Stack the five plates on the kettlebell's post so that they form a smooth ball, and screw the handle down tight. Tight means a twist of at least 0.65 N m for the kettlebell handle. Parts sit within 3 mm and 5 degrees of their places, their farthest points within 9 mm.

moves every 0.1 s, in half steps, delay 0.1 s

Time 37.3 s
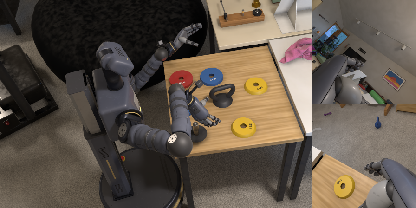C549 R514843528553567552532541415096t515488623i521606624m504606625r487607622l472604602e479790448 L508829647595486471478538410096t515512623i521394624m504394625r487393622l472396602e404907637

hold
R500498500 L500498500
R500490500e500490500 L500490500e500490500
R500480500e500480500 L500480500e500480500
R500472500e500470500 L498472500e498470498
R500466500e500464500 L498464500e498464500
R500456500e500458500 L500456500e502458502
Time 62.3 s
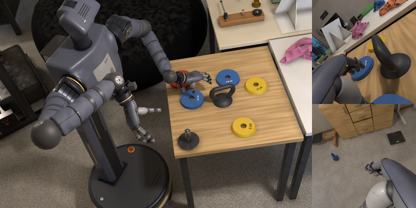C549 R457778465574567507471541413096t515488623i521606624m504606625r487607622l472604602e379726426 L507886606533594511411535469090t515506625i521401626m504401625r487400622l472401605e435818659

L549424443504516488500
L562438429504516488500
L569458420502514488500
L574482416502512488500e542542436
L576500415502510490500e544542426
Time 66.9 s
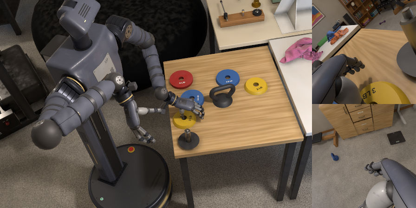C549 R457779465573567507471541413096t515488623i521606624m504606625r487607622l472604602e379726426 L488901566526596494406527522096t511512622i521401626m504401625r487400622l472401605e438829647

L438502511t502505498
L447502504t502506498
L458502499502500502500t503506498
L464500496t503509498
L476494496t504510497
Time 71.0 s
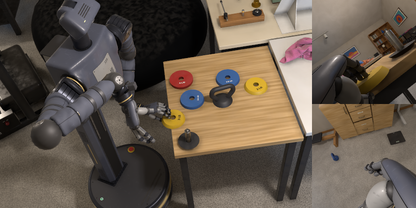C549 R457779465573567507471541413096t515488623i521606624m504606625r487607622l472604602e379726426 L454906572576562482440579514033t516478624i521430626m504429625r487430622l472431609e412837638

L502488500501500506500t499500500i500501500m500504500r500506500l500505500
L506478499504500515500i500499500m500504501r500506500l500505500
L512466498505500521500m500504500r500506500l500505500
L517454497506500527500t500496499m500505500r500506500l501505500
L523448495507500531500t500495500m500506500r500506500l501505500
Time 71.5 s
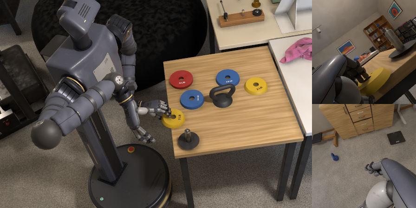C549 R457779465573567507471541413096t515488623i521606624m504606625r487607622l472604602e379726426 L456901572568571484430570516036t515484625i521432626m504435625r487439622l472438609e413834644

L530446492509500534500t500495500m500505500r500506500l500505500
L534450491509500536500t500495500m500505500r500506500l500505500
L540454490509500536500m500505500r500505500l500505500
L544458489507500535500m500505500
L549464487507500535500m500505500
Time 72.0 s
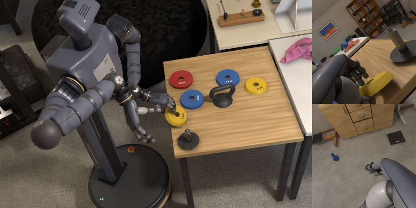C549 R457779465574567507471541413096t515488623i521606624m504606625r487607622l472604602e379726426 L463889570542590491412543521033t515486625i521432626m504443626r487448622l472446609e419826654

L550470488509500536500m500506500e561492499
L555476486509500536500t501482497i500506498m500502498r500496500l500495500
L557484487509500536500t502472494i500512497m500503497
L559490487509500536500t503464490i500515495m500505496
L559498487508498538500t501471492m501510495
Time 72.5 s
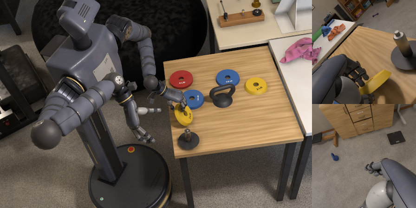C549 R457779465574567507471541413096t515488623i521606624m504606625r487607622l472604602e379726426 L476883567511599497403511523021t516477624i521440624m504443625r487445622l472443609e434824654

L556508490510498538500t500474492i499508498m502516493r500501500l500502500
L554520492510500540500t499476493i499506499
L552530492510500542500
L548536491512498542500t501473491m498511496
L542544492512498542500
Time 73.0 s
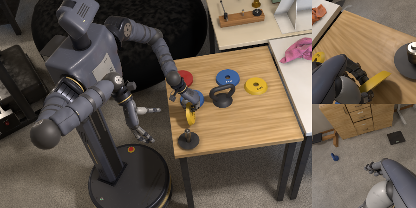C549 R457778465574567507471541413096t515488623i521606624m504606625r487607622l472604602e379726426 L490883564479598505405479523015t516474623i520444623m507444625r487446622l472444609e451824646

L538544492510498542500
L533542493510498540500t502477493i500509497m501511496r501504498
L529544494510498540500
L523548495512498540500
L528538492511498536500t500483493i500513494m501513493r500505498
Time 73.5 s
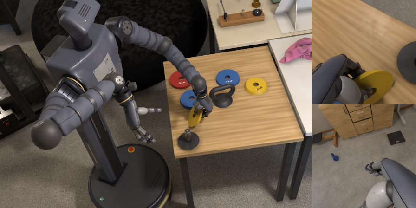C549 R457779465573567507471541413096t515488623i521606624m504606625r487607622l472604602e379726426 L499892562446583513419445520011t517467623i520440625m504443627r488445622l472444609e462827631

L521532493507500531500
L515528496506500525500
L509520497505500517500t499484495i500516494m502514493
L504510499505500509500
L500506500
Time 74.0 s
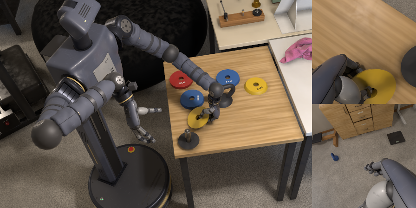C549 R457779465573567507471541413096t515488623i521606624m504606625r487607622l472604602e379726426 L504898560428567517435426517011t517467622i520439624m504443627r487445622l472443609e470827615

hold
hold
Lt498483495r501505498l501503499
R498502502t500504501i500496501m500496500r500496500l500497502 L498498500500498498500t499487497i500511496m500510495r501503498l501502499
R497510508504498501500t500512501i500488501m500488500r500488500l500491505 L499500494497496493500t499495499i500504499m500503499r500501500l500501500
R498522516508494503500t500511501i500488501m500488500r500488500 L502502490494494489500t500501500i500499500m500499500r500499500l500499500
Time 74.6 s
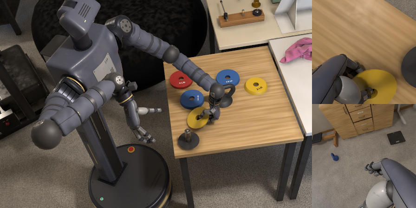C549 R457779465573567507471541413096t515489623i521605625m504606625r487606622l472604602e379726426 L504898560427566517436425516011t517468623i521440624m505444627r487445622l472443609e470827613

R495540532512490504500t500513500i500488500m500488500r500488500l501491504 L505504493492494485500t500501500i500498500m500498500r500498500l500498500
R495562546517486505500t500511500i500489500m500488500r500488500l501490503 L509504497491492482500t501503499i500497499m500497499r500497499l499498500
R495580560525484508500t500512500i500489500m500488500r500488500l501491502 L510504500491492482500t501503499i500497499m500497499r500497499l500498500
R496592568529480509500t500514500i500489500m500488500r500488500l500488501 L510504500490494484500t500513501i500488500m500486499r499481499l500487499
R495596572529478509500t500512500i500489500m500488500r500488500l500487500e544542493 L508500499493496483500t499522501i500477500m499471497r501471498l502476498e492498525
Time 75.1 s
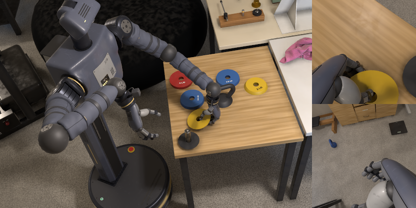C549 R457792476569568524478551417063t515508624i521585626m504586625r488586622l473588609e385731424 L506901559435576507426435518021t517472622i521434625m505439627r487440622l471436610e467829618

R493596572529478509500t500510500i500489500m500489500r500489500l500489500 L506498499495498481500t498527502i499468499m499465495r501467496l504467494
R493596572527480508500t500502500i500494500m500495500r500495500l500495500 L508498499495500477500t499522501i499464496m498460493r502464494l500471493
R497600572527480508500t500502500i500496500m500496500r500497500l500498500 L510506502494500475500t499515500i500467495m499466494r503470495l500486495
R503602573525480510500t500499500m500499500l500499500 L512514502494500475500t500507500i500472494m499475495r503478495l499497499
R505600574523482510500t500507499i500495499m500497499 L512518502495500477500i501477493m499485498r502485496
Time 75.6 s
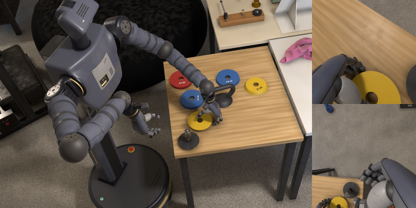C549 R454818497556563553488570430038t515519624i521572626m504573625r488573622l473575609e399746423 L508899557451587500415452520088t515503625i520403625m504398621r488397618l472399604e463829625

R503600573523484508500t500503500i500500499m500499500 L512512502497500479500i501486494m499489499r500491497l500502501
R499600573521484507500t500506499i500497499m500498499 L506502501497500483500i501502501m499494502r499507504l500501500
R497598574519486505500t500499500i500503500m500501500 L498488502495500481500i501514506m499498503r499514506
R495598574517486505500 L493476503495500477500i500513505m500509505r498516506l500499500
R495598574516488504500i500502501 L491480505497500479500i500509503m501514504r498510503
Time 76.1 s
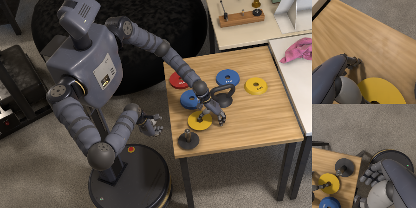C549 R454845518543553573492583444030t515524624i521569625m504570625r488572622l473574609e413769428 L512899557471596496406473522096t515506625i521390622m503384621r489390618l472401605e458830631

R497598574514490504500 L491488503499498484500m501514503
R497600574514492504500 L491486505499496478500
R497600574512492504500 L489480506499494465500
R497598574510492504500 L482474511501492454500
R496598576508492503500e510586566 L476468512500492447500
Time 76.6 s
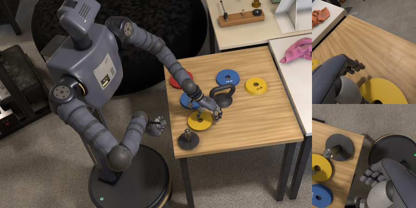C549 R452871539533544583493589455034t515522624i521571626m504572625r488572622l473574609e422793442 L510894558494600494402496520089t515506625i521403627m504400625r487400621l472400605e450831637

R494598576508494501500e503584571 L475472514499494451500
R497598572508494501500e504574576 L480482513500494462500
R511590556506494503500e507554572 L491502509501496478500
R524576538504496503500e512536565 L497516504
R527554520 L502516500500500498500
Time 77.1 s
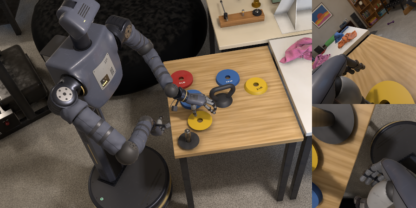C549 R451896558526538589494592462034t515522624i521571626m504572625r488572622l473574609e424813461 L507889562531595495406532514089t515506625i521403627m504400625r487400621l472400605e435834640

R521532507500500500500
R514512500
R504504499
hold
hold
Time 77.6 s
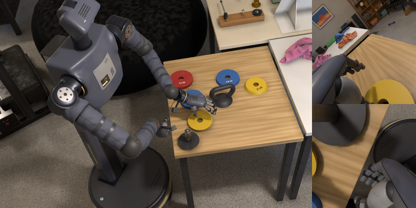C549 R456904561525537589494593463034t515522624i521571626m504572625r488572622l473574609e427815468 L507891562532594495407533514089t515506625i521403627m504400625r487400621l472400605e435835640

L507508497
L513518496
L517530495500498498500e509508481
L517536493
L509534495
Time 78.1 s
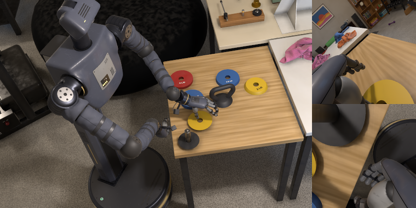C549 R456904561525537589494593463034t515522624i521571626m504572625r488572622l473574609e427815468 L509894561533594495407533514089t515506625i521403627m504400625r487400621l472400605e436836637

L494526501500502502500
L477516505499506504500
L467506507501510506500
L446506510502512510500t499504499
L429506513502514510500t498510497
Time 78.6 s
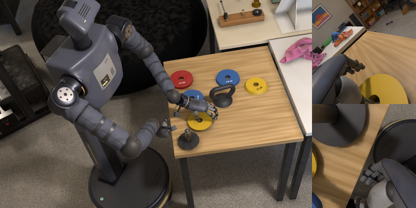C549 R456904561525537589494593463034t515522624i521571626m504572625r488572622l473574609e427815468 L507900561531595494407531517080t516497626i521403627m504400625r487400621l472400605e435836637

L412506521502512510500t498515496e475476545
L407506526503510509500t498519496e469476544
L409506524t498523496e462480537
L418506520500504502500t498525495
L431506512500502502500t499525494
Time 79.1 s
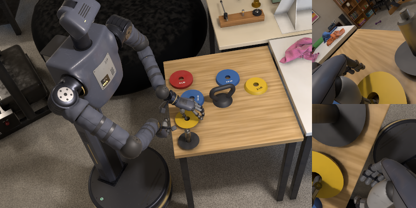C549 R456904561525537589494593463034t515522624i521571626m504572625r488572622l473574609e427815468 L488900565524597493407525526078t515495626i521403627m504400625r487400621l472400605e429831647

L444506506t500523493
L455504501t502521494
L464502498
L476500498
Lt503510496
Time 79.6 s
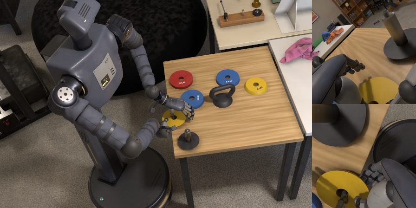C549 R456904561525537589494593463034t515522624i521571626m504572625r488572622l473574609e427815468 L476901567524597493407525527095t513512623i521403627m504400625r487400621l472400605e421830650

Lt503508497
Lt503505498
Lt503502499
Lt503500500
Lt505499500
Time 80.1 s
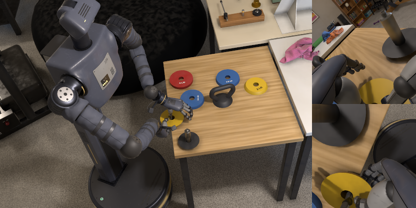C549 R456904561525537589494593463034t515522624i521571626m504572625r488572622l473574609e427815468 L475901567523597493407524527096t515515622i521403627m504400625r487400621l472400605e421830650

L498500500t504498500
R498496502 L492500499t503497501
R495492503 L488500498t502496501
R492490501 L482500497t502496501
R484488500 L480500499
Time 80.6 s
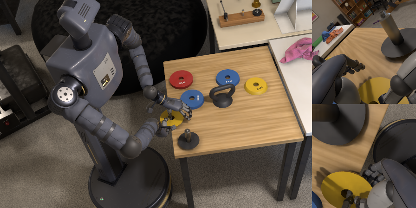C549 R455904562525538589494593463034t515522624i521571626m504572625r488572622l473574609e427815468 L473901567523597493407524527092t517509623i521403627m504400625r487400621l472400605e420830650

R474490498m500499500 L474500498t503500500
R470494499i500497499 L468500497t501502500
R474496498i500495499m500496500 L470500497
R482496497m500495499 L478498497
R492498499i500494499m500494499 L490492498t501506499e501498504
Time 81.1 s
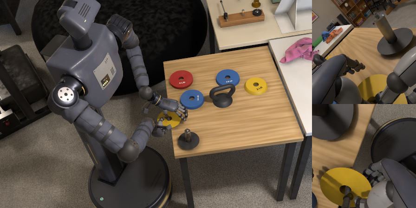C549 R450902561525537589494593463038t515522624i521575626m504575626r488572622l473574609e423817465 L468901566523597493407524527084t516501625i521403627m504400625r487400621l472400605e416830650

Ri500493498 L498482500t501507499
R500496500i500492498m500494498 L502470500t500507499
Rm500494498 L502464500
Ri500492499m500493498 L502476500
Ri500492499 L500492500t499499500
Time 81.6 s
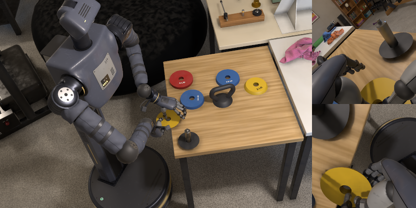C549 R449902561525537589494593463036t515522624i521574625m504573626r488572622l473574609e423818464 L467895566523597493407524527091t516507624i521403627m504400625r487400621l472400605e417828652

Ri499492499
Ri499492499m501494498 L500500500t499498500
Lt499494501i500497499m500504500r500505500l500503502
Ri500492499 L499498504499494504500t500486500i500505498m500512500r500513500l500510504
L497498506496484510500t500487500m500512500r500513500
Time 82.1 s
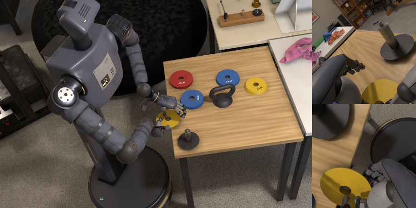C549 R449902561525537589494593463034t515522624i520572625m504571625r488572622l473574609e423818464 L467894566523597493407524526086t515504624i521403627m504402625r487403621l472402606e417828652

L492496511491470517500t500489500i500505498m500512500r500513500l500507503
L491496517488458522500t500488500i500508499m500512500r500513500l500511501e476510486
L493496519486450526500t500488500i500513500m500512500r500512500l500513500e474512484
Rm500496499 L493496521485446530500t500489500i500513500m500512500r500510500e473512482
Ri500493499 L492494523485444530500t500492500i500512500m500505500r500505500l500503500e471512479
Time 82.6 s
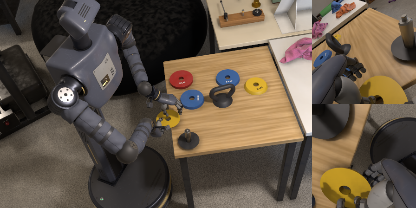C549 R449902561525537589494593463034t515522624i521571625m504571625r488572622l473574609e423818464 L465893570507599488401506491048t515484624i521418625m504422625r487424621l472421609e412830649

L494494523485446530500t500498500i500505500m500504500r500503500l500504500
L496496526485446530500t500498500i500504500m500502500
Rm500496499 L498498528485446530500i500501500
L495500530485446530500t501489498i500506499m500503499
Ri500493498 L495500532484446528500t500497500i500501500m500501500e476506484
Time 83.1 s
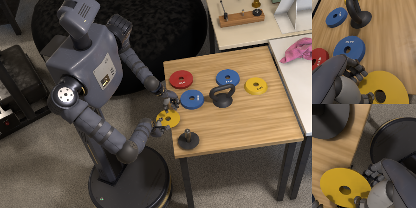C549 R449902561525537589494593463034t515522624i521571626m504571625r488572622l473574609e423818464 L463892576488595472421474445036t515478625i521426625m504428625r487428621l472426609e404833644

L491504531478446525500t500490498i500505499m500503499e469498491
L485510530475446520500t499505501i500500501m500499501e455492493
L479514529471446516500m500499500e442484495
Rm500497499 L476518527470448512500
L473520528468448511500
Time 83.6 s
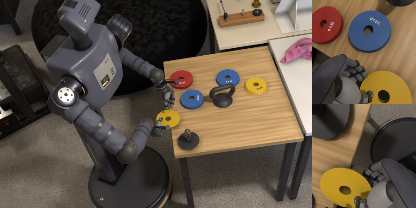C549 R449902561525537589494593463034t515522624i521571625m504571625r488572622l473574609e423818464 L459894583491583445463446424032t515476624i520429626m504429625r487428621l472426609e393832641

L471522528466446511500
L471524528466446509500
L474526524464450509500e453468501
L484536512460458510500e482480511
L499542496460466510500e503498507
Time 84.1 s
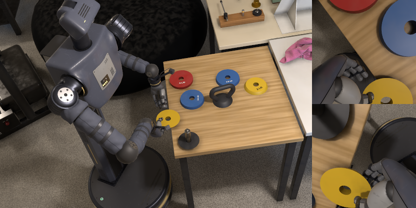C549 R449902561525537589494593463034t515522624i521571625m504571625r488572622l473574609e423818464 L453900589516561422504421439033t515477625i520429626m504429625r487428621l472426609e376824639

L508532475470478510500e518512501
Rm500497499 L510516459483490507500e521518493
L507506457493498505500
L504498464497500504500
Ri500492499 L501490480499500504500
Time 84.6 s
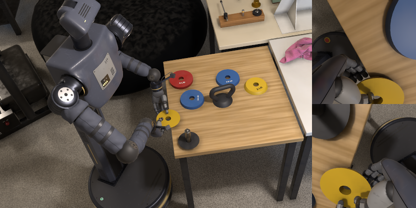C549 R449902561525537589494593463034t515522624i521571625m504571625r488572622l473574609e423818464 L455905581524546414518411457033t515477625i520429626m504429625r487428621l472426609e379827638

R498498500 L499482494499500504500
R490498498 L492484499
R482498499m500498499 L482490499500500502500
R476498498 L476494498
R476498496 L476496498i501501499m500501500r501502500
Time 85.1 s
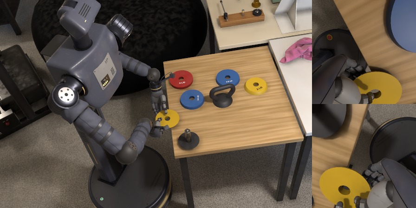C549 R447902561525537589494593463033t515522624i522570626m504570625r488572622l473574609e422818464 L453902579523546414520412458035t515477625i521428626m504427625r487426622l472426609e378827637

R484504498i499494499 L486498498r501503500
R494512499 Lm500502500
R498518500m500499500 Lr500504500
R500518500500498500500i499496498m500501500 Li500502500m500503499r500505499
R513512496496496499500i500499499m500502501 Lm500504499r500507499
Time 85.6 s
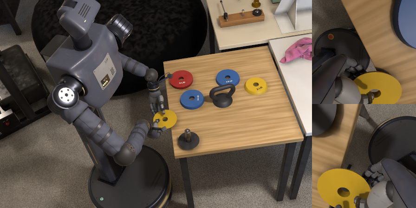C549 R444905561525537589494593463030t515522624i521566625m504569624r488572622l473574609e419821463 L451903579523546414520412458036t515478625i522427625m504426626r488424623l472426609e376825637

R530504492494492499500i500505501 Li499503500
R548498491490486496500i501506501e553458524 Lm500505499r500508498
R558494489486484496500e560446532 Li499503500
R544486493490488498500e549452526 Li500503500r500508498
R523480495494494499500 L498496500500500498500
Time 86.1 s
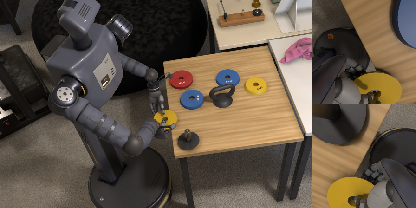C549 R454905559517544588500590456034t515522624i521570625m504571625r488572622l473574609e429813469 L451902579523546414520412458034t515478625i521429626m504428626r487426622l472426609e376825637

R504476499498498498500 L494490499504500488500m501504498r501508498e490486513
R500472498 L490482498505500479500i500502499e482472522
R500470500500500498500 L492474499506500477500e484468524
R500470500i499494500 L494472501503500482500e488472522
R500480500500500498500 L496480501502500490500i500506499r500501500e494482515
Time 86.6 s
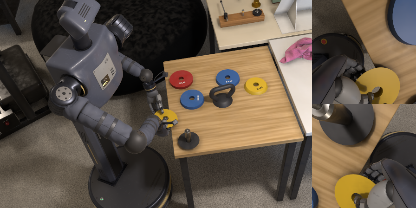C549 R456899559516544588502589455038t515522624i521577626m504573626r488572622l473574609e433807468 L450899578530545416507411455035t515478625i521425626m505430625r488433620l472426609e373821640

Ri499490499m500498499 Lr500496501e497494506
Ri500489498 Li500508499m499501500r500495501
Ri500488498 Li500509499r500495501
Ri500488498m500498499 Li500510498
Ri500488498
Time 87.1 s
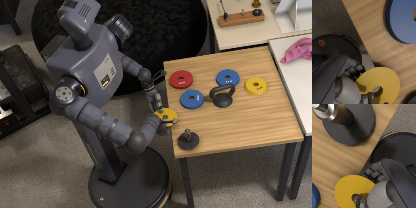C549 R456898559516544588502589455036t515522624i521575626m504572625r488572622l473574609e433806467 L450897578531544416505411455035t515478625i521426626m504429625r488429621l472426609e372819642

Ri500489498 Li499510498
Ri500490498
Ri500490498m501497500
R498494498 L500494498
R501488496498502500500 L503488496500502500500
